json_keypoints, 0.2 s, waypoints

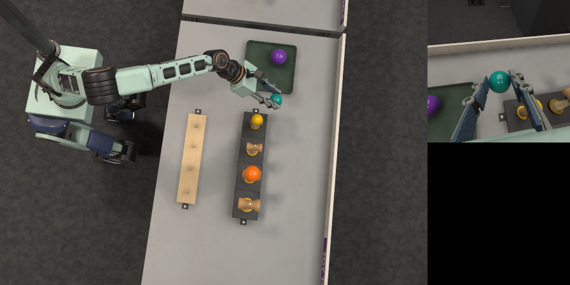R 760 40 173, 75 -13 -65, 2 -97 22, 44. Base. Camera 609 -371 1499, -3 17 -98, 99 13 0
{"arm": {"points": [670.5, 56.1, 251.1, 759.7, 71.4, 166.0, 761.1, 9.2, 180.3]}, "base": [0.0, 0.0, 0.000]}

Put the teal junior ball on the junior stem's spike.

{"arm": {"points": [657.2, 12.1, 275.2, 746.5, 18.8, 190.9, 745.5, -34.0, 203.0]}, "base": [0.0, -0.1, 0.000]}
